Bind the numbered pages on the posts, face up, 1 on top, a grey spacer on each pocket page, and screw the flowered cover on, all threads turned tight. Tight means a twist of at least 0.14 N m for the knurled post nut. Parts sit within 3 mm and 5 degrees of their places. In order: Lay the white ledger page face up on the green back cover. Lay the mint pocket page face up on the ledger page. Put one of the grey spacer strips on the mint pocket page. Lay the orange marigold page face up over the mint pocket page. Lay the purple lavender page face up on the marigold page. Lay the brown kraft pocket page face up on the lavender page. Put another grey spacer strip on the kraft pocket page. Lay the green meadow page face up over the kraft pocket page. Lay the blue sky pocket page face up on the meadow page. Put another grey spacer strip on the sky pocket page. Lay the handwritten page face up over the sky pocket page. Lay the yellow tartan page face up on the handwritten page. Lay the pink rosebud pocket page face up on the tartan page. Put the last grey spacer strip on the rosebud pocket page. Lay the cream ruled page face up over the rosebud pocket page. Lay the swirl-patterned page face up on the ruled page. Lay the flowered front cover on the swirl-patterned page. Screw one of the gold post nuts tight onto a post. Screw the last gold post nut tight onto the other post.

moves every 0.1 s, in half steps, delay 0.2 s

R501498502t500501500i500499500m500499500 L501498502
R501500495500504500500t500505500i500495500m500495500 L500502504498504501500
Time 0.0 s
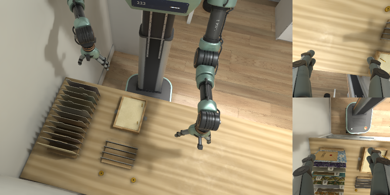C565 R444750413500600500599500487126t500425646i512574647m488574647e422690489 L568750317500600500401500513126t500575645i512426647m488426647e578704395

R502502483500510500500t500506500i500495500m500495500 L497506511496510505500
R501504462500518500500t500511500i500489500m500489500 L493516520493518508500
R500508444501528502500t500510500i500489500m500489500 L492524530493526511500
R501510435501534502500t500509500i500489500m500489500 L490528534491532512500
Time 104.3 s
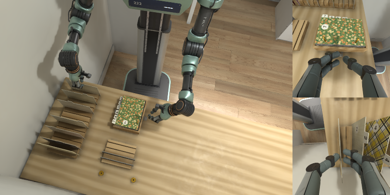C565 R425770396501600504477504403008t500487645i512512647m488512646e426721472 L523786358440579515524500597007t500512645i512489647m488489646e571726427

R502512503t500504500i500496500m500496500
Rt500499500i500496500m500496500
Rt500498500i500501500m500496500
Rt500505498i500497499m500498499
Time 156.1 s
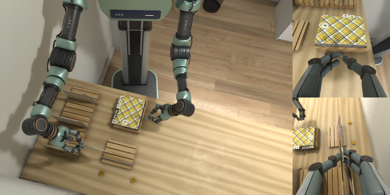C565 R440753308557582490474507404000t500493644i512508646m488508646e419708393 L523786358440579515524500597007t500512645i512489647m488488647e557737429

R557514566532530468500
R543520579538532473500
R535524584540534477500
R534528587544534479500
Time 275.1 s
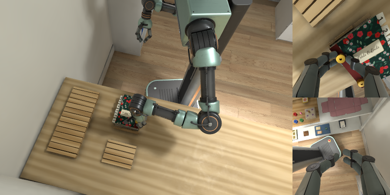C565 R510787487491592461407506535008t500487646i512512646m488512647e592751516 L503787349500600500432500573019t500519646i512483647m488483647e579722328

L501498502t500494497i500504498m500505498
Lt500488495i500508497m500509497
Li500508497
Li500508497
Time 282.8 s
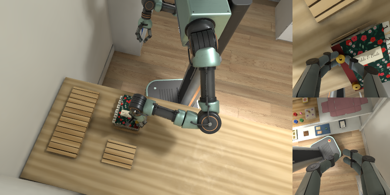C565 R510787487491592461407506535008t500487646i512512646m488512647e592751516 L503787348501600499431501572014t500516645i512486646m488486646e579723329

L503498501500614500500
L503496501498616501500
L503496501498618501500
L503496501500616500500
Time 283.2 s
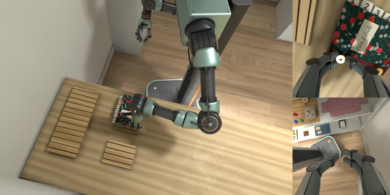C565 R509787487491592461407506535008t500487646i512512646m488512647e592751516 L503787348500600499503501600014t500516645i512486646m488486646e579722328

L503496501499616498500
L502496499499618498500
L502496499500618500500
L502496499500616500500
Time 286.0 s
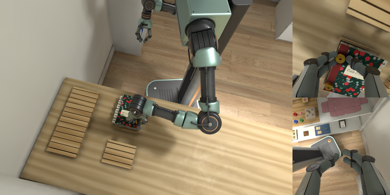C565 R510787487491592461407506535008t500487646i512512646m488512647e592751516 L503787348500600500400500493023t500521646i512481647m488481647e579722328

L503498501501384502500
L503498501500386500500t500501500
L503498501500386500500
L503496501500384500500
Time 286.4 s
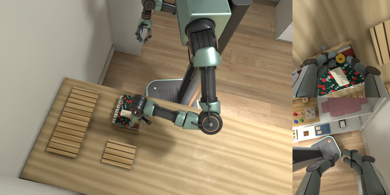C565 R510787487491592461407506535008t500487646i512512646m488512647e592751516 L503787348499600500441500419025t500521646i512479647m488479647e579720327

L504498502500384500500
L502498503500382500500
L502498503500384500500
L501498502501382502500
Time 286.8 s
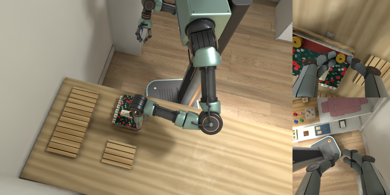C565 R510787487491592461407506535008t500487646i512512646m488512647e592751516 L503787348500600500521500402026t500522646i512479647m488479647e579720327

L501498502501386502500
L502498503500382500500
L502498503500382500500
L502498503501382502500
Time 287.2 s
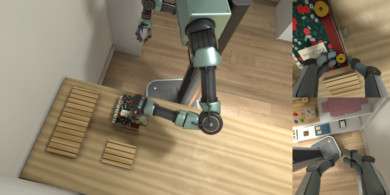C565 R510787487491592461407506535008t500487646i512512646m488512647e592751516 L503787348499600500581500441026t500522646i512479647m488479647e579720327

L502498503501386502500
L501498502500384500500
L501496502500386500500
L499498503501382502500
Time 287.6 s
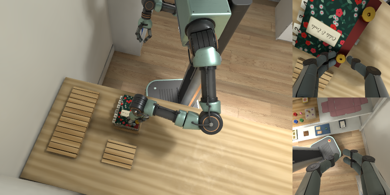C565 R510787487491592461407506535008t500487646i512512646m488512647e592751516 L503787348499600500595501533026t500522646i512479647m488479647e580720327

L499498503501384502500
L501498502500384500500
L501498502500382500500
L501498502501384502500
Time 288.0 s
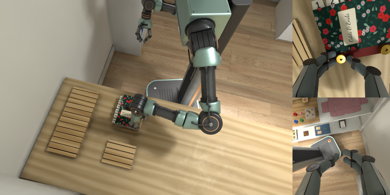C565 R510787487491592461407506535008t500487646i512512646m488512647e592751516 L503787348499600500540501592026t500522646i512479647m488479647e579720327

L499498503501386502500t500495500i500505500m500505500
L501498502500386500500t500494500i500506500m500506500
L500498500500392500500t500494500i500506500m500506500
L500496500500430500500t500499500i500506500m500506500
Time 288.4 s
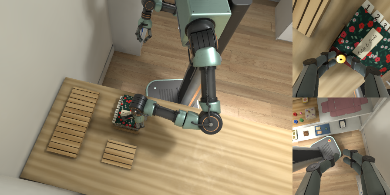C565 R510787487491592461407506535008t500487646i512512646m488512647e592751516 L503787348499600500467500594026t500522646i512479647m488479647e579721327

Lt500497499i500502499m500502499
L501498502t500491496i500506497m500506497
Lt500485494i500510496m500509496
Lt500481492i500513495m500512495
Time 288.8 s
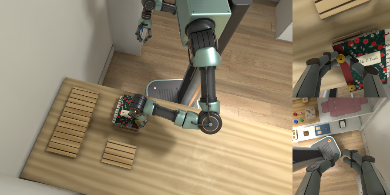C565 R510787487491592461407506535008t500487646i512512646m488512647e592751516 L503787348500600500418500557017t500519647i512484648m488485648e579721328

hold
L501496502500504500500t500483493m500512495
L503496501500528500500
L503496501500556500500
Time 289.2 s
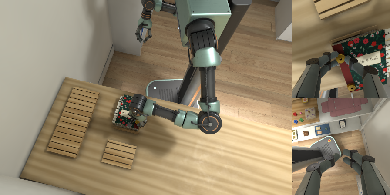C565 R509787487491592461407506535008t500487646i512512646m488512647e592751516 L503787348500600500418500557014t500516646i512485647m488486646e579722328

L503496501498586501500
L503496501498604501500
L503496501500614500500
L503496501500616500500
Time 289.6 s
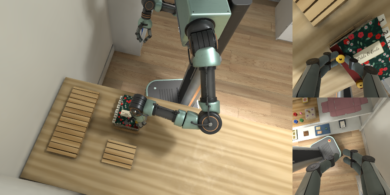C565 R509787487491592461407506535008t500487646i512512646m488512647e592751516 L503787348500600500444500583014t500516646i512485647m488486646e579721328

L503496501500620500500
L504496500500618500500
L504496500500616500500
L502496499498618501500
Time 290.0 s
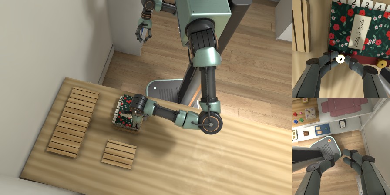C565 R510787487491592461407506535008t500487646i512512646m488512647e592751516 L503787349499600500524500597014t500516646i512485647m488486646e580720327

L502496499498618501500
L502496499498618501500
L502496499500616500500
L502496499500616500500
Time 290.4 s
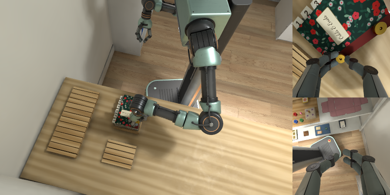C565 R509787487491592461407506535008t500487646i512512646m488512647e592751516 L503787348499600500583500555013t500516646i512485647m488486646e580719326

L502496499500616500500
L500496500498618501500
L500496500498616501500
L500496500498616501500
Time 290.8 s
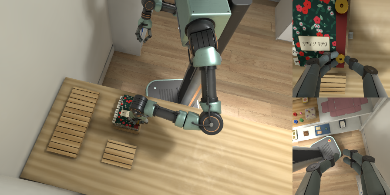C565 R509787487491592461407506535008t500487646i512512646m488512647e592751516 L504787348499600501597501474013t500516646i512485647m488486646e580718326

L500496500500616500500
L500496500499616498500
L498496501498616501500
L499496503498616501500
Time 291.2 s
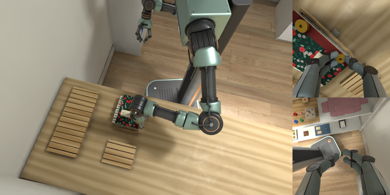C565 R510787487491592461407506535008t500487646i512512646m488512647e592751516 L503787348500600501535501406013t500516646i512485647m488485646e579719326

L499496503498618501500
L499496503500616500500
L501496502500616500500
L501496502498618501500
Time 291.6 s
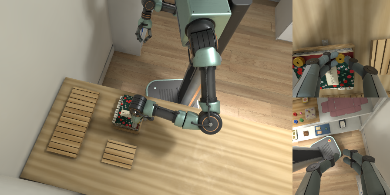C565 R510787487491592461407506535008t500487646i512512646m488512647e592751516 L503787348500600500453500412013t500516646i512485647m488485646e579721327

L502496503498618501500
L502496503498608501500t500488495i500510496m500510497
L501496502500570500500t500496499i500503499m500503499
Lt500501500i500499500m500499500
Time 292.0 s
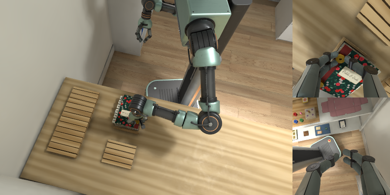C565 R509787487491592461407506535008t500487646i512512646m488512647e592751516 L503787348500600500403500476013t500516646i512485647m488485646e579721328

Lt500502500i500498500m500498500
L503496501500496500500t500503500i500497500m500497500
L503498501500472500500t500503500i500496500m500496500
L501498502500444500500t500504500i500496500m500496500
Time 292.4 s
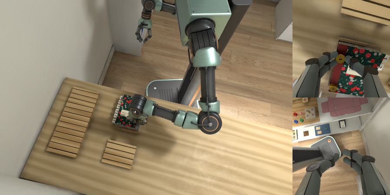C565 R510787487491592461407506535008t500487646i512512646m488512647e592751516 L503787348500600500400500507017t500518646i512484647m488484647e579721328

L501498502500414500500
L503498501500394500500
L503498501500386500500
L503498501500384500500
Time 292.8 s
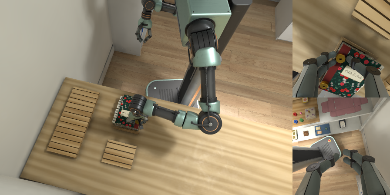C565 R510787487491592461407506535008t500487646i512512646m488512647e592751516 L503787348500600500405500470026t500522646i512479647m488479647e579721327

L503496501500384500500
L503498501500386500500
L503498501500386500500
L504498502500386500500
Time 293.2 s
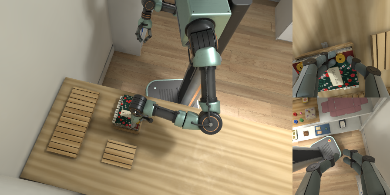C565 R510787487491592461407506535008t500487646i512512646m488512647e592751516 L503787348500600500449500414027t500523646i512479647m488479647e579720327

L504498502500382500500
L501498502500382500500
L501498502500382500500
L502498503500380500500
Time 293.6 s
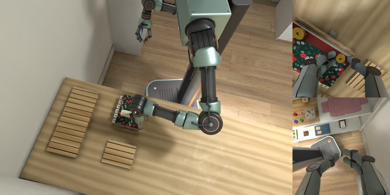C565 R510787487491592461407506535008t500487646i512512646m488512647e592751516 L503787348500600500529500404027t500523646i512479647m488479647e579719326

L502498503500382500500
L502498503501380502500
L501496502501378502500
L501496502500378500500
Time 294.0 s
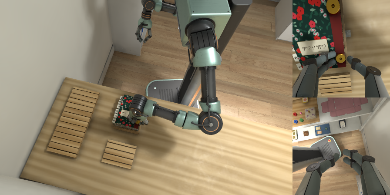C565 R510787487491592461407506535008t500487646i512512646m488512647e592751516 L503787348500600500595500470027t500523646i512479647m488479647e579720327

L500498504500380500500
L500498504500382500500t500497500i500502500m500502500
L501498502500380500500t500493500i500506500m500506500
L501498502500384500500
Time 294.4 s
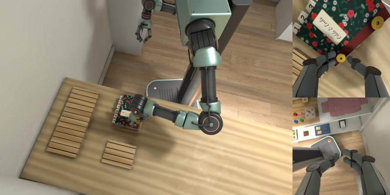C565 R510787487491592461407506535008t500487646i512512646m488512647e592751516 L503787348500600500589500545027t500523646i512479647m488479647e579720327

L501498502500416500500t500498500i500506500m500506500
L500498500500460500500t500499499i500506500m500506500
Li500501500m500506500
L501498502t500492497i500503498m500503498
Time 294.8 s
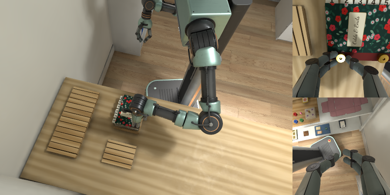C565 R510787487491592461407506535008t500487646i512512646m488512647e592751516 L503787348500600500522500598018t500518647i512484647m488484647e579720327

Lt500485495i500507497m500506497
Lt500484494i500509496m500507496
Lt500486495m500508497
L501498502500520500500t500487495
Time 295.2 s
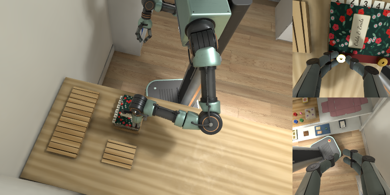C565 R510787487491592461407506535008t500487646i512512646m488512647e592751516 L503787348500600500517500598015t500518646i512486647m488486647e579720327

L501498502500548500500m500509497
L502498499500578500500
L502498499498598501500
L501498502498610501500
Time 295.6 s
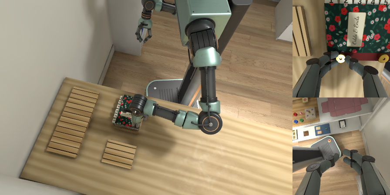C565 R510787487491592461407506535008t500487646i512512646m488512647e592751516 L503787348500600500533500594014t500517646i512486647m488486647e579720327

L501498502500614500500t500485494i500511496m500510496
L501498502500616500500
L501496502500614500500t500488496i500509497m500509497
L501496502500614500500t500488495
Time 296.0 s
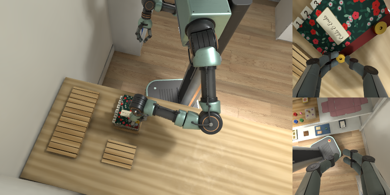C565 R510787487491592461407506535008t500487646i512512646m488512647e592751516 L503787348500600500589500545014t500517646i512486647m488486647e579720327

L501498502500616500500
L501498502500614500500
L501498502500612500500
L501498502500614500500
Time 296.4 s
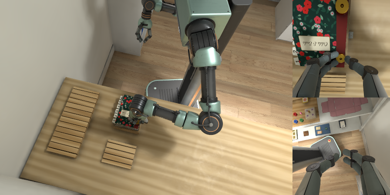C565 R510787487491592461407506535008t500487646i512512646m488512647e592751516 L503787348500600500593500464014t500517646i512486647m488486647e579720327

L501496502498612501500
L502496503498600501500
L502498503500584500500
L502498503500564500500t500487495i500510496m500509496
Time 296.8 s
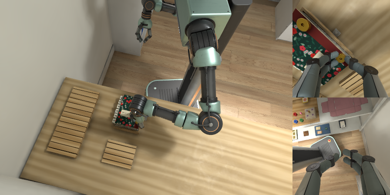C565 R510787487491592461407506535008t500487646i512512646m488512647e592751516 L503787348500600500538500408014t500517646i512485647m488486647e579720327

L502496503500550500500t500486495i500511496m500511496
L502496503500530500500t500484493i500512495m500512495
Lt500483493i500513495
hold
